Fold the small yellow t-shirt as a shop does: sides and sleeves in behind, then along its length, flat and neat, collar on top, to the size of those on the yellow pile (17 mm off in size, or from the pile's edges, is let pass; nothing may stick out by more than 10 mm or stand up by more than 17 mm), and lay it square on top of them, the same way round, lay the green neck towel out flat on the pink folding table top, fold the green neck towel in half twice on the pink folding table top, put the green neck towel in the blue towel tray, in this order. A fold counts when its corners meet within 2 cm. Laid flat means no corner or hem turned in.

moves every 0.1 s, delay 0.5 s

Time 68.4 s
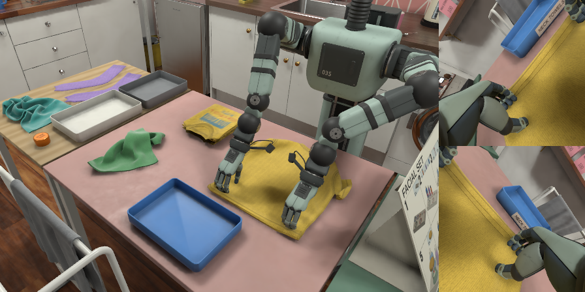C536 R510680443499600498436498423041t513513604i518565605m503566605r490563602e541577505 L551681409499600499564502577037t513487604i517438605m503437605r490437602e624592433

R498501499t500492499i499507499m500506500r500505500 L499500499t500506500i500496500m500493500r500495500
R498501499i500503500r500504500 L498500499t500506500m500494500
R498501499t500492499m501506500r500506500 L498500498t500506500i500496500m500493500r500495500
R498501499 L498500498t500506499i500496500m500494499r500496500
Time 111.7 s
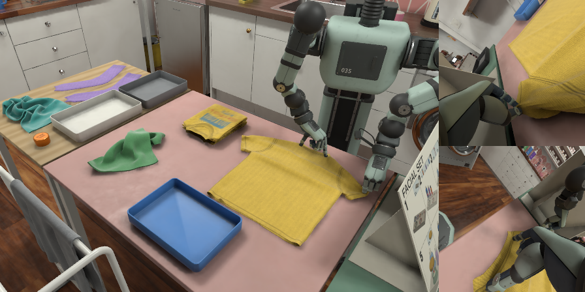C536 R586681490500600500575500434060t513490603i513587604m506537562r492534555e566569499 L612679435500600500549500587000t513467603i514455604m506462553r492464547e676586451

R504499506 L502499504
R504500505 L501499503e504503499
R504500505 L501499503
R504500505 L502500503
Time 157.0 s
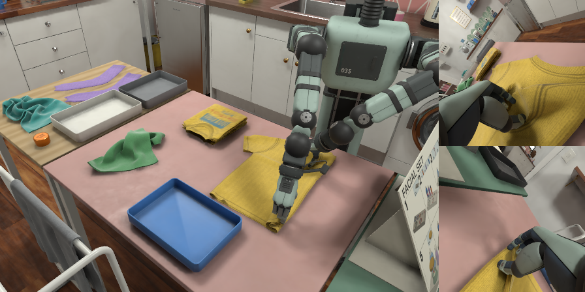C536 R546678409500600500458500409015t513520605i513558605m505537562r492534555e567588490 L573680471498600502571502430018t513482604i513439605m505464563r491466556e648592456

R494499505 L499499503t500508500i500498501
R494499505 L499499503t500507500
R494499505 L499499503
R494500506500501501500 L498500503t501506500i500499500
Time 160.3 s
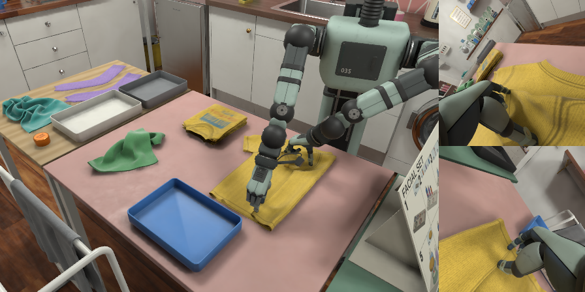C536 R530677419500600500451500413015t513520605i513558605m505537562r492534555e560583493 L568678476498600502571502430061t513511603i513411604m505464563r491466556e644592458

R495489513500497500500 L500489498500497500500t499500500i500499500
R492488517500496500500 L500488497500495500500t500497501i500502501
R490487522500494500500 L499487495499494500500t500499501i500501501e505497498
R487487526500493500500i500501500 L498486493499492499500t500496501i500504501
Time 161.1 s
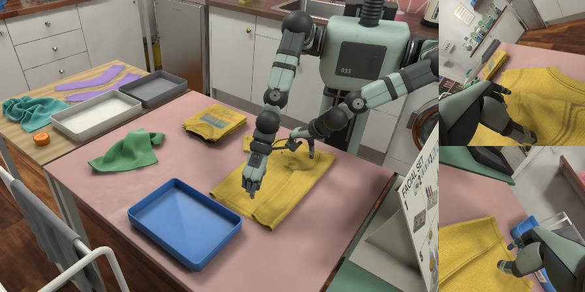C536 R525668428500600500456500410015t513520605i513558605m505537562r492534555e556572499 L567669474498600501576502435056t513507604i513414605m505464563r491466556e647586458

R488491534500494499500 L495490490500487499500t500501499i500496498m500500501r500500501
R489492534500495500500 L494492490499487500500t500499499i500499498
R492493531500497500500 L494493490499488500500t500498499i500502498
R494494529 L493494490500488500500t500497499i500504498
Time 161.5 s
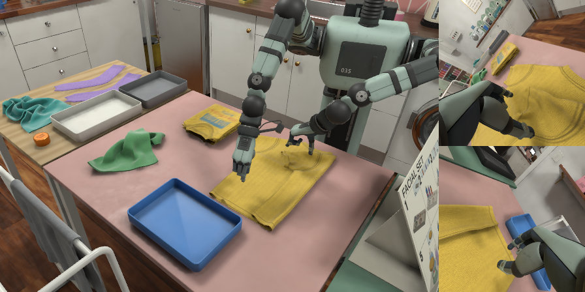C536 R518663442500600500467500405016t513520605i513559605m505537562r492534555e551564507 L566664469499600500585501448042t513498606i513423607m505463562r491466555e649584458

R497496528 L492496492500488500500t500495500i500501499
R499497528 L491497492500487500500t500495500i500503500
R500496528 L490497492499487500500t500497500
R501496528 L489497493499487501500t500491500i500511500m500500499r500500499
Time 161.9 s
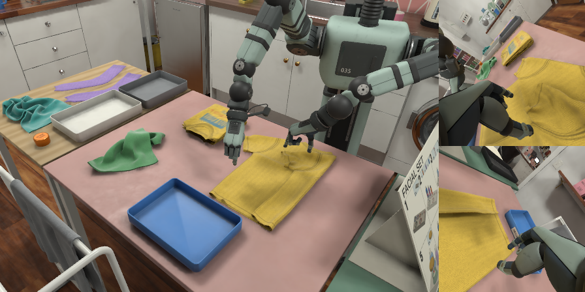C536 R513660456500600500474500403016t513519605i513560605m505537562r492534555e545558515 L563660465500600500594500465042t513498604i513423606m505463562r492466555e649582459

R502497527 L488497493500487501500t499500500i500501500m499500500r501500500
R503498527500501500500 L487497493500487500500t500498500i500502500m499500500r500500501
R504498526 L487497493500487500500i500501500m500500501r500500501
R505497525501502500500 L487498494500487500500t500490499i500512499m501500499r500500499
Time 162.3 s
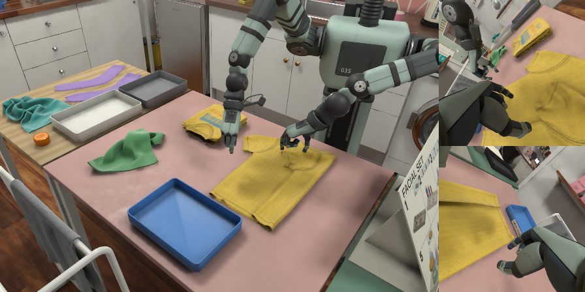C536 R511659467500600500474500403016t513519605i513560605m505537562r492534555e544555520 L559659461501600501598500482036t513494604i513426605m505463562r492466555e647582460

R506498524501502500500 L487499493499487500500t500499500i500501500m501500500r500500499
R506498523500502500500 L487498494499488500500t500497500i500501500
R506498522500503500500 L488498495500489501500i499500500r500500501
R506499521500503500500 L488499495500489501500t501491499i501511498m500500499r500500499
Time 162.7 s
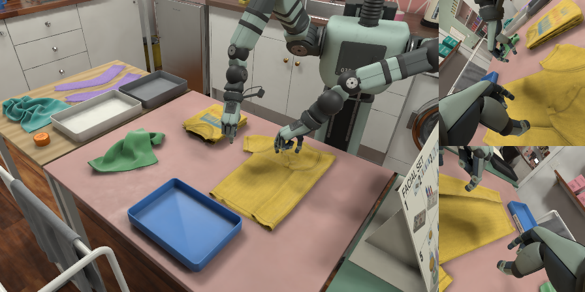C536 R512658480500600499473499404016t513519605i513560605m505537562r492534555e542550528 L552658457500600501600500504031t513490604i513431605m505464562r492466556e641583463

R507499518500502500500 L490500495500490500500t500499500i500501500m499500500r500500501
R506499516500502500500 L491499496499491500500t500498500i500501500
R504499509 L495499498499494500500t500493499i500506499r499500500
Lt501480496i502520495m500500498r500500498
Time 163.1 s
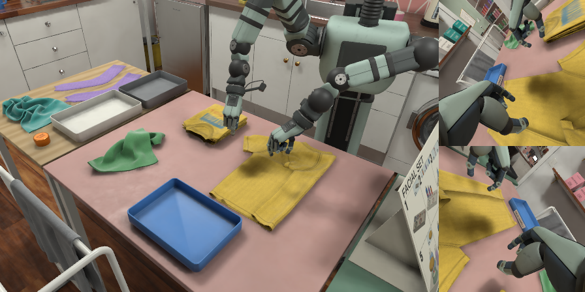C536 R514657490500600500469500405016t513519605i513560605m505537562r492534555e542547534 L545657454500600500597500523025t513487604i513435605m506464562r492466555e635584467

Lt500500501i500499501m501500500r500500499
R501499500 Li499493502r500500501
R501499501
Lm500500501r500500501
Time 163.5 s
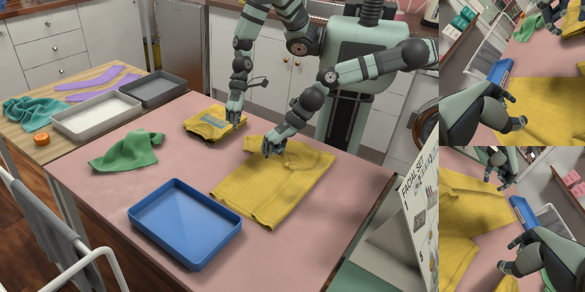C536 R516657497500600500467499406016t513519605i513560605m505537562r492534555e542546537 L541657453500600500594500535018t513482604i513440605m505464562r492466556e630586470

hold
L502499501
hold
hold
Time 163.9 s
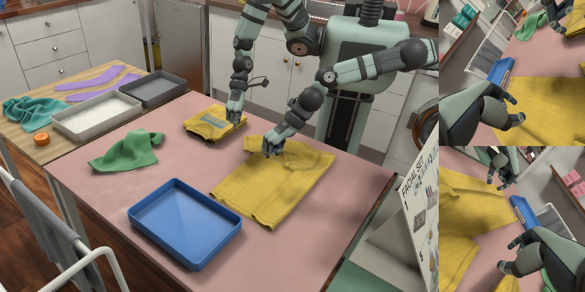C536 R516657496500600500467500406016t513519605i513560605m505537562r492534555e542546537 L541657452500600500594500535015t513480605i513441606m506464562r491466555e630586470

hold
hold
R502499499 L503499500 B500500499
R502499498 L504499499 B500500497
R503499497500499500500 L505499497500499500500 B500501495
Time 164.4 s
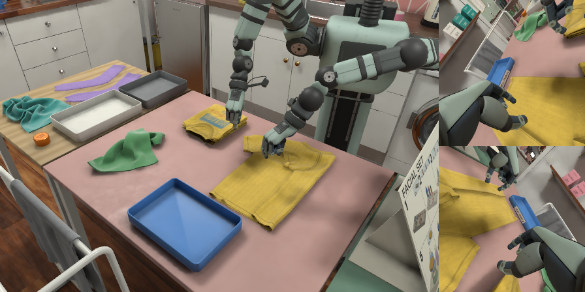C536 R516657497500600500467500406016t513519605i513560605m505537562r492534555e542546537 L541657453500600500594500535018t513482605i513440606m506464562r492466556e630586470

R503499496 L505499497e503505496 B500501494
R504499495500499500500 L507499496500498500500e504503496 B500501493
R504499494500498500500 L507499495e504501497 B500501491
R505499493500497500500 L508499495500498500500 B500501489
R505499491 L509499494500497500500 B500501488
R505499490500498500500 L510499493500497500500 B500501487
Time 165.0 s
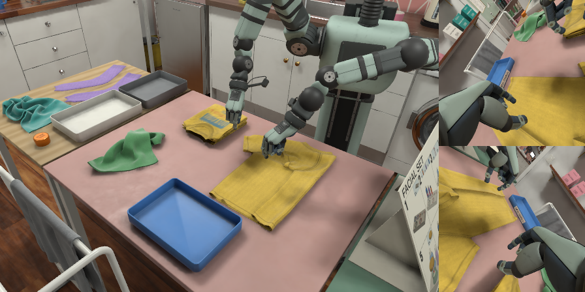C536 R516657496500600500467500406016t513519605i513560605m505537562r492534555e542546537 L541657452500600500594500535018t513482605i513440606m506464562r492466556e630585470

R506499489500497500500 L511499492500497500500 B500502486
R507499489500497501500 L512499491500497500500 B500502485
R507499488500496501500 L513499490500497500500 B501502484
R507499487500496500500 L513499489500497500500 B501502482
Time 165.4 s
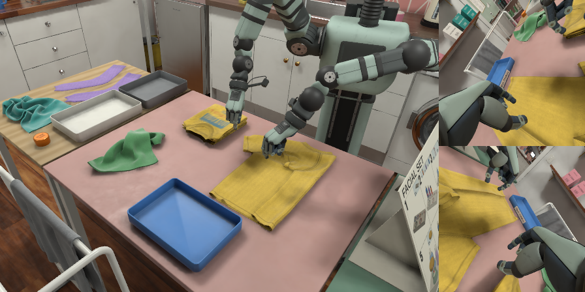C536 R516657497500600500467500406016t513519605i513560605m505537562r492534555e544547538 L542657453500600500594500535018t513482605i513440606m506464562r492466556e630585467

R507499485500496500500 L513500490500496500500 B500502481
R508499485500496500500 L514499489500496500500 B500502480
R509499485499496500500 L515498489500496501500 B500502480
R509499484499496500500 L515499488500496501500 B500502479
